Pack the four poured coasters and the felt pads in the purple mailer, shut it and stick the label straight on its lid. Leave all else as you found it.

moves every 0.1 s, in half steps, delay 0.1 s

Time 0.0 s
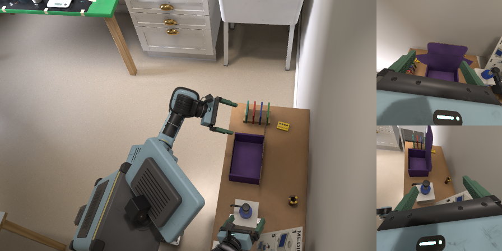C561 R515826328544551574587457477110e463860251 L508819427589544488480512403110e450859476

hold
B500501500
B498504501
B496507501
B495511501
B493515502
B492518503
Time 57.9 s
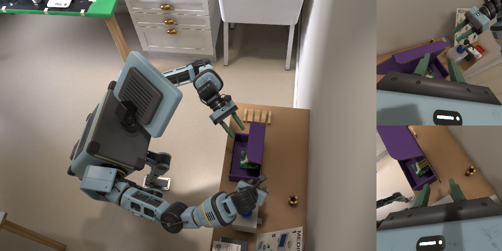C561 R528851368531579553586501449047e445849338 L512837421552545427420494440048e473858523

L534500592522526504500
L537506584524524505500
L545520566524524505500
L554532550522522504500
L561542542520522503500
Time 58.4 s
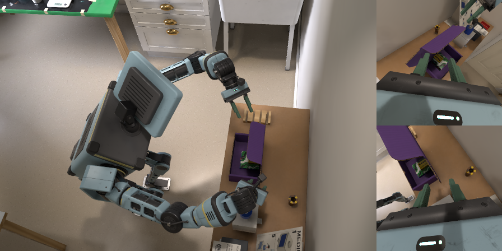C561 R528851368531579553586500449047e445849338 L521838443533561428409501459048e470854531

L562544540520520503500
R497500501 L562544540520520503500
R493504502499500497500 L559544537521520501500
R489514507498498493500 L548544527516518502500
R487524512498498493500 L534544511513514501500
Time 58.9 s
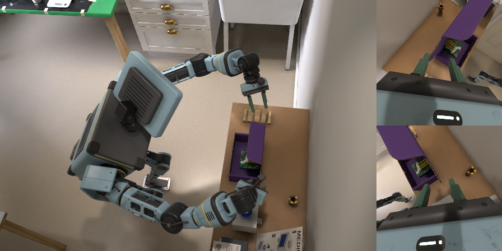C561 R527852368532579553586500449047e445850337 L538849454517574435402504479048e473851523

R494532521500496496500 L520544493507510498500
R505538526501494498500 L508544479504506500500
R511542528500494500500 L502544473502506501500
R510542525500494500500 L500540472500506500500
R507532520500494500500 L500532478
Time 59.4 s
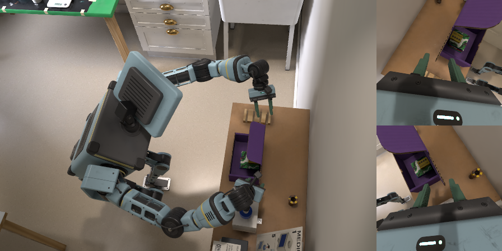C561 R527861373533578553588496452047e444859335 L542861452510578438401504489048e475852516

R505522515 L499522485500502500500
R503510510 L499512491500502500500
R499504502
L500500500
hold
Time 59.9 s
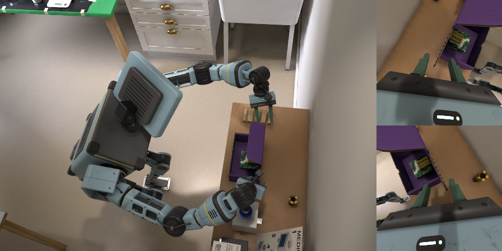C561 R528866377531578554589496454047e445861337 L542866448508578438400504492048e475855515

R500500500500498500460 L499500502500500500460
R503498499499498502460 L499500502500500500460
R504496500501500503461 L496500500501498503460
R497496501501506503500 L487500499500492504500
R490496505501514503500 L480500497500484504500
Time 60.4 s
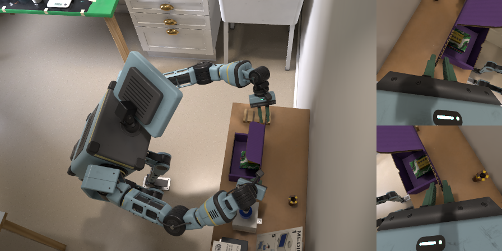C561 R529865376530578554589497455010e445860337 L542866449508578438400503491012e475855515

R482496508501534503500 L474500496499464502500
R477498517502554501500e481542471 L471500493498446499500
R476498523500566500500e483538478 L470500489498436499500
R479500526502570501500e492522493 L472500483500430500500
R483500528501572503500e502508507 L474500479500430500500
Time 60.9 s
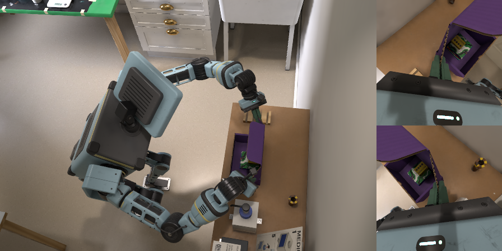C561 R524865380548578540566498425002e441868331 L535866447529578445411501454002e472860526

R485500529501570503500e514498525 L477500476501432498500
R491500531502570501500 L482500474501432498500
R494500532502568501500e526476544 L485498473501432498500
R495502530501560498500e523460534 L486500475498438495500
R492504527501550492500e514460520 L484504479498450489500
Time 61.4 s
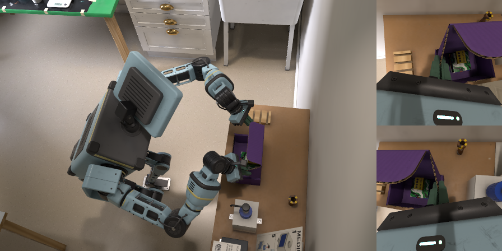C561 R521865387563577503505500400002e445867338 L529867441557578474459500409002e474856521

R485510518498530482500e500478496 L482510487495472479500
R481514512495512473500e487492472 L481514495494490470500
R478522507495502468500e481502461 L478522500496498464500
R479522505493498467500e481502465 L478522500496500464500
R481524506492498469500e483510470 L480524501496502464500
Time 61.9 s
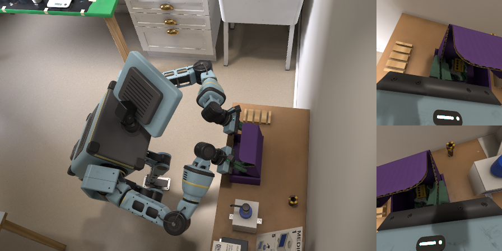C561 R517868391577562484479501402002e444862335 L524870439576563487484499401002e474859519

R483524506492498469500 L482526502496502466500
R485524505493498474500e490518488 L487524501496502471500
R489520507494498481500e493494489 L489520496497502475500e496504511
R492518505494498483500e497462490 L491520496497502480500e502448511
R492516510494498487500e503430497 L487518489498504482500e506398500
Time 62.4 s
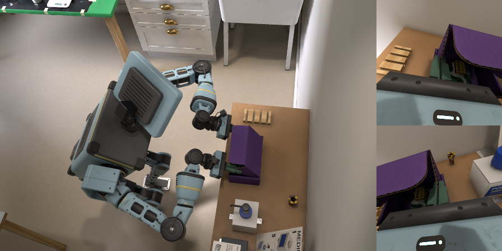C561 R513874392591536482479502402002e440865329 L520875440591538485484499401002e472866525

R495514509495498490500e506410507 L489516489499504487500e504372482
R497512503496498494500e503414508 L494514500500504489500e498380476
R499508502496496499500e500448504 L499510504e497430486
R502504501497498503500e499478502
hold
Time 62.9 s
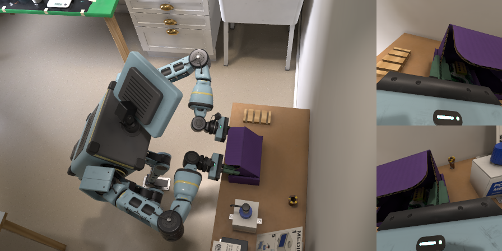C561 R511877392595524481480502402002e441848329 L519878440595525483483498401002e472840522

hold
R502500501500500500500 Le498486493
hold
R502500501 L500504500501500503500
hold
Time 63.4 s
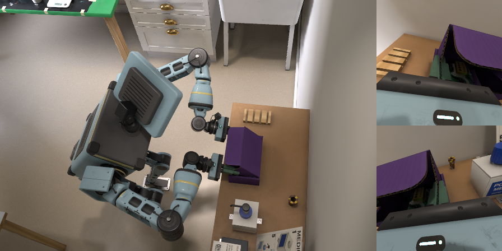C561 R511877392595524481480503402002e441847329 L519878440595525483483499401002e472838521

R500500500500500500500
hold
hold
hold
R502500501500500500514
hold
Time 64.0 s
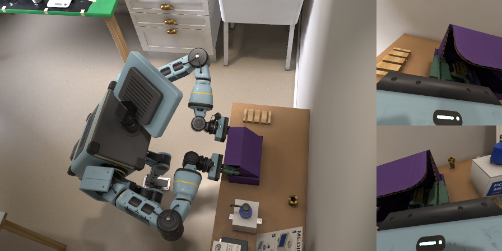C561 R511877392595524481480503402002e441847329 L519878440595525483483499401002e472838521

hold
hold
hold
R496500500499500502500
R490498505498500506500
R472492506498498506500
